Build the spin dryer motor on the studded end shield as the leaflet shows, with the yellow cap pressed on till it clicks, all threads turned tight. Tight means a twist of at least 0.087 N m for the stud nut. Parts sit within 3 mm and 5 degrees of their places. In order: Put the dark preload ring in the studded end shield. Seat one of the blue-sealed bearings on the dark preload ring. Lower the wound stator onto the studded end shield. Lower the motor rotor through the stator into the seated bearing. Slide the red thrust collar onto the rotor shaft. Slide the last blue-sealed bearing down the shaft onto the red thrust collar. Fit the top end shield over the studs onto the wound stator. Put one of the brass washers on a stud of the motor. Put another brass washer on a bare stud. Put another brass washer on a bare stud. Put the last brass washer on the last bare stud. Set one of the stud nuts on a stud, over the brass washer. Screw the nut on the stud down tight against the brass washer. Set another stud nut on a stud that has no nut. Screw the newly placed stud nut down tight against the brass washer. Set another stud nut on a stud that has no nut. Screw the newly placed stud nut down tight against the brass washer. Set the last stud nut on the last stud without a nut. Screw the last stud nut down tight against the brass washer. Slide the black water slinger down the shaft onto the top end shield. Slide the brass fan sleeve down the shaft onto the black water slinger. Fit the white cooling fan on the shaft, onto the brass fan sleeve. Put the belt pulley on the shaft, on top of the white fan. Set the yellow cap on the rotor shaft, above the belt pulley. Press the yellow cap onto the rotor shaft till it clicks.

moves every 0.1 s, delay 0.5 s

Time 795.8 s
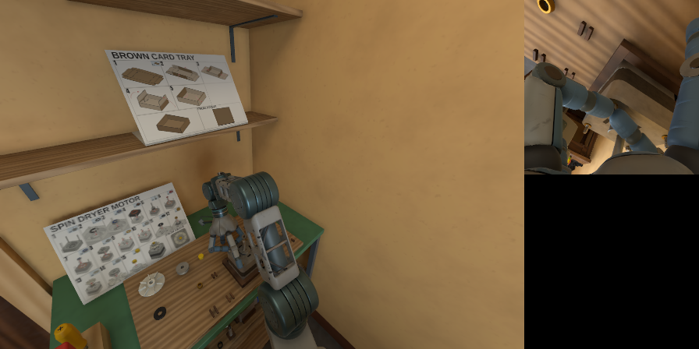C530 R467658371520591464587500549001t500490628i608500650m500510628r392500650e493567342

R500501500500519499500
R500501499500520499500
R500501499500516500500
R500501499500511500500t500515482i500500501m500482480
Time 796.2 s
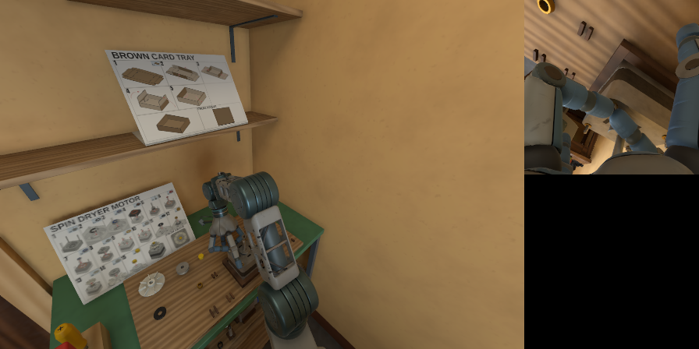C530 R467658371519591464588500548001t500490628i600500655m500510628r400500655e493567343

R500501499500509500500t500512487
R500502499500508500500
R499502499500507500500
R499502499500507500500
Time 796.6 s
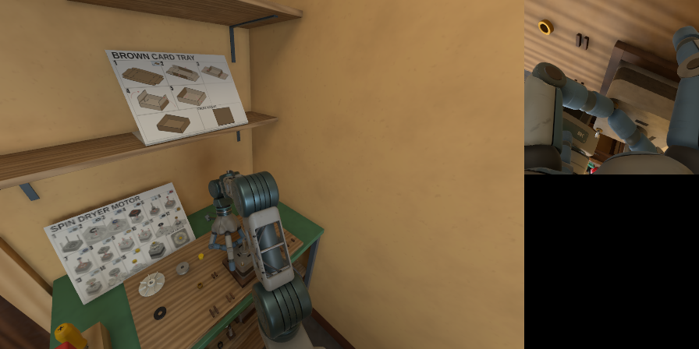C530 R467658371510591460597500524000t500490628i598500655m500508625r403500656e494566343

hold
hold
hold
R500500500
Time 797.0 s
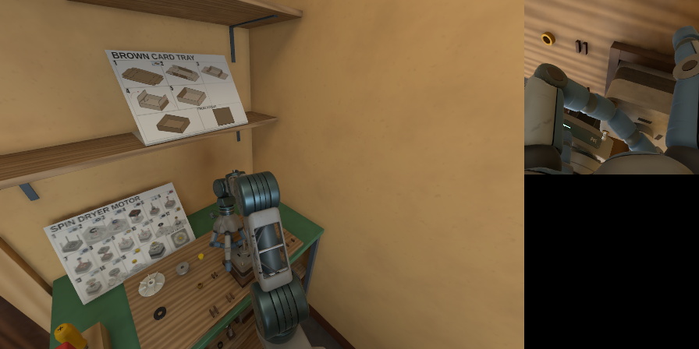C530 R467657371504591459599500511000t500492626i598500656m500507625r403500656e495566343

hold
Rt500513485i500500499m500482481
hold
R500500500
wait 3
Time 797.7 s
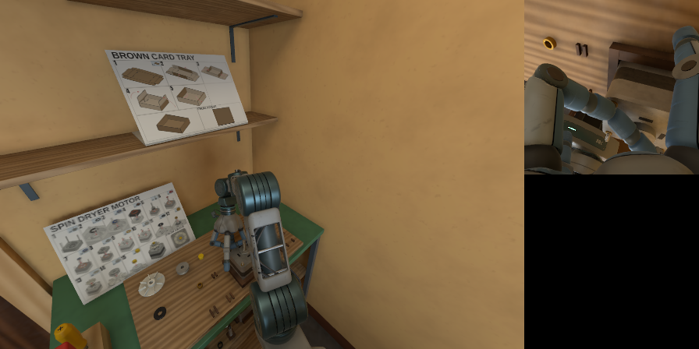C530 R467657371502591459600500506000t500492626i598500656m500508625r403500656e495566343

R500501499t500510489m500487487
R499502499t500503497m500496497
Rt500499500m500501500
Rt500496500m500504500
Rt500494500i502500499m500506500r498500499
Rt500493501i514500493m500507501r487500493
Rt500496501i518500490m500506502r485500491
Ri515500491m500503502r485500491
R500500500500498500500i513500490m500501501r486500490
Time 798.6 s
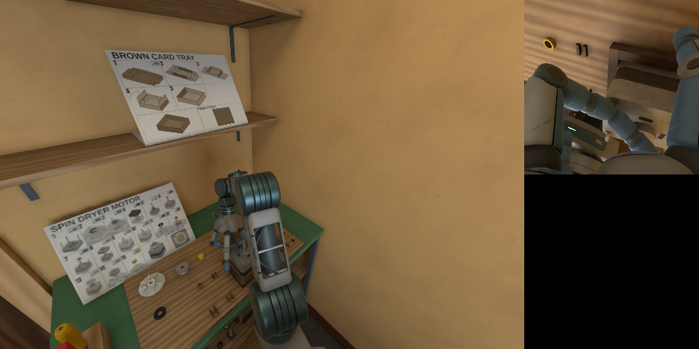C530 R467657371502591459600500506000t500492626i598500655m500508626r403500656e495566343

R501500500500486500500i510500492
R501500500501473500500i508500493r491500493
R500500500501468500500i505500496r494500495
R500499500500469499500
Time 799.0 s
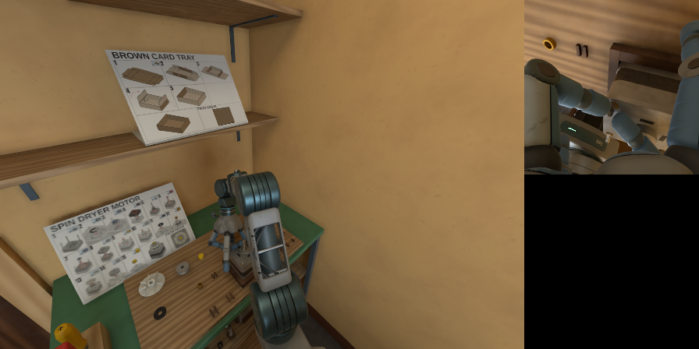C530 R467658371502591459600500506011t500485627i608500650m500515626r394500651e495566343

R500499499500480499500r498500498
hold
hold
R500500500500500500500
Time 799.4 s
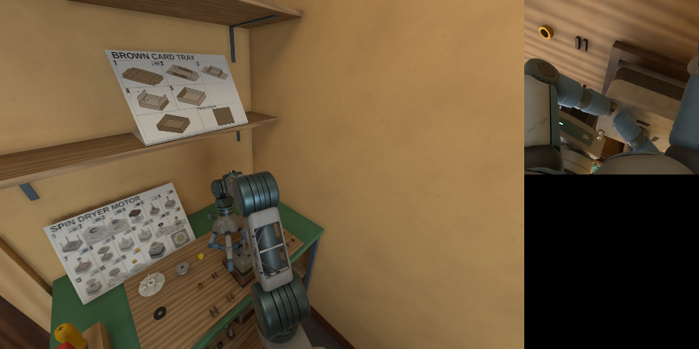C530 R467658371510591461597500526012t500485627i621500640m500516627r380500642e494566342

hold
Rt500505500m500495500
hold
R500501501t500505500m500495500
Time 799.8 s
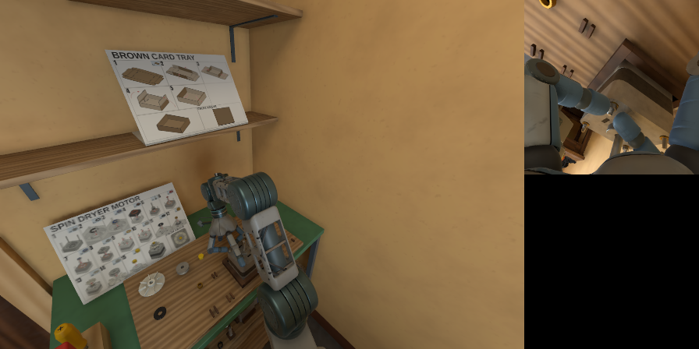C530 R468658371522591466584500554012t500485627i624500638m500516627r376500638e492566342

Rt500505500m500495500
R500500500t500505500m500495500
Rt500500499m500500499
Rt500505493i498500501m500491490r503500503
Rt500510487i496500504m500483480r505500505
Rt500514484i493500506m500479474r507500506
